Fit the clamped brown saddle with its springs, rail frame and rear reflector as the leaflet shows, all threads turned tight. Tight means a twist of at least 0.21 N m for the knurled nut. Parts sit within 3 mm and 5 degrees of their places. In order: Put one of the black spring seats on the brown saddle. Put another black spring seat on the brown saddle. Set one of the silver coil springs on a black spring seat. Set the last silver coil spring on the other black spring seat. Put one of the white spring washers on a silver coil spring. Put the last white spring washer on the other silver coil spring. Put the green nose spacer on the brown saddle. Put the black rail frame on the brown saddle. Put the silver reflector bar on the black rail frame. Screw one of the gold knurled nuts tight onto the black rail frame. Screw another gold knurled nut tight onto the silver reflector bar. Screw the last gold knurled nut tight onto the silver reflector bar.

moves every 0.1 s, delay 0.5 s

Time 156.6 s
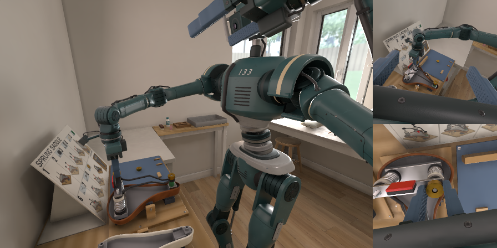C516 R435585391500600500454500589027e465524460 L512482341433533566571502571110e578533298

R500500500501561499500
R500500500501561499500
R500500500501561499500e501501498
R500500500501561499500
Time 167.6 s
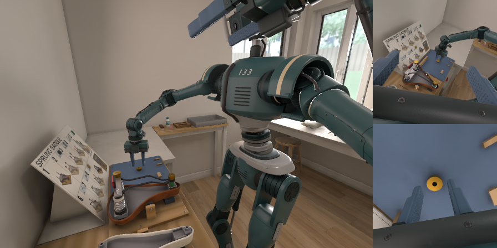C516 R437612453500600500600500507040e474534514 L512482341433533566571502571110e578533297

hold
hold
hold
hold
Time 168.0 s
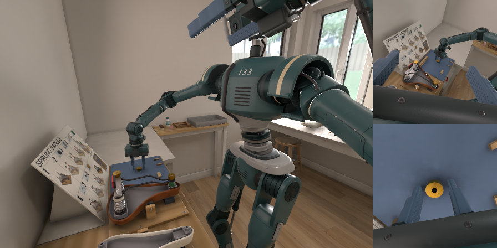C516 R437616453500600500600500507040e474536513 L512482341433533566571502571110e578533297

hold
hold
hold
R500495499
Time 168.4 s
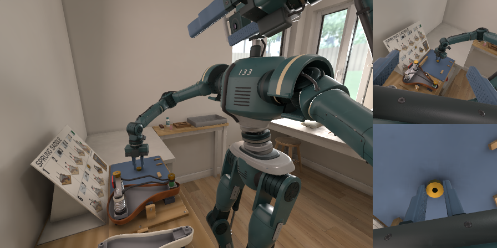C516 R437616453500600500600500507027e474536513 L512482341433533566571502571110e578533297

R500488495500499500500
R501479485500492500500
R503472475500484500500
R504468464500474500500
R504467457500466500500e484488474
R505467451500462500500
R505469451500463500500
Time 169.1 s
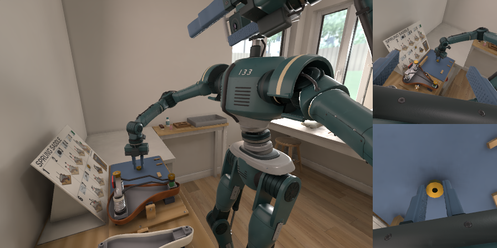C516 R437614452500600500600500508026e474535513 L512482341433533566571502571110e578533298

R505470449499463500500
R505472449499463500500
R506473448499462500500
R506476447500462500500
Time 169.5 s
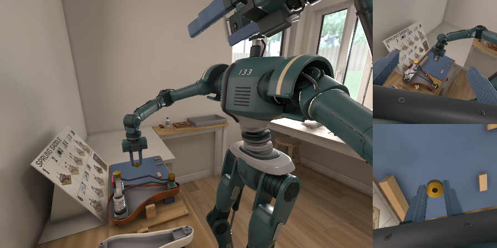C516 R439602439500600500591500541026e470531506 L512482341433533566571502571110e578533297

R506478446500462500500
R506482445499462500500e499487448
R506486444499462501500
R506490444499462501500
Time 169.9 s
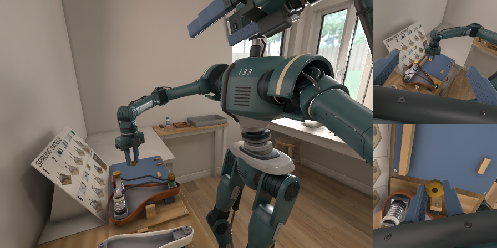C516 R441589418500600500557500582026e464527490 L512482341433533566571502571110e578533298

R505496449499462501500
R504501457499463501500
R503503470499470501500
R502502481499478500500
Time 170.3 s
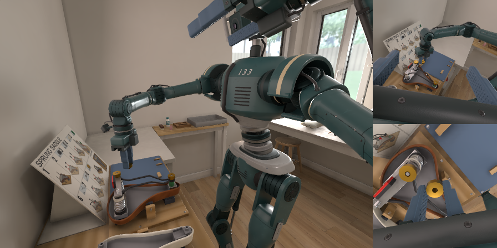C516 R444580396501600500506500600026e463523469 L512482341433533566571502571110e578533298

R500502492500488500500
R500501497
hold
hold
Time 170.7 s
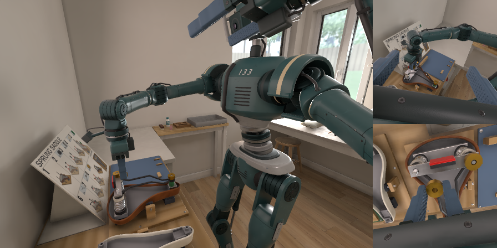C516 R447578377500600500460500591026e468520447 L512482341433533566571502571110e578533298

R496501498
R493502496
R493503495
R494504496
